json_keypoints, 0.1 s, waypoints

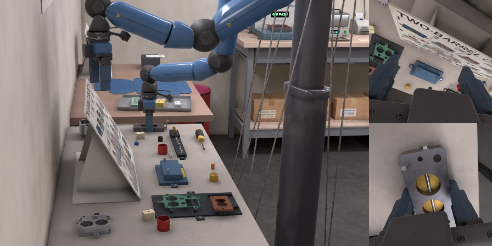R 297 -483 14, 0 0 -100, -35 -94 0, 54. L 661 27 346, 0 0 -100, 0 -100 0, 94. Base. Camera 1160 1648 746, -41 -86 -30, -90 43 2
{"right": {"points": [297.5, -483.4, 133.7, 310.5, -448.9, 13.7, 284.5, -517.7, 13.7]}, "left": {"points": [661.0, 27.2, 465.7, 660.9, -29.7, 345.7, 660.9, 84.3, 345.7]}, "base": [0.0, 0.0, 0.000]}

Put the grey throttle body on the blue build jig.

{"right": {"points": [297.9, -483.5, 134.0, 308.7, -453.4, 14.0, 286.6, -513.2, 14.0]}, "left": {"points": [660.9, 27.3, 465.7, 660.8, -29.7, 345.7, 660.8, 84.3, 345.7]}, "base": [0.2, -0.1, 0.000]}
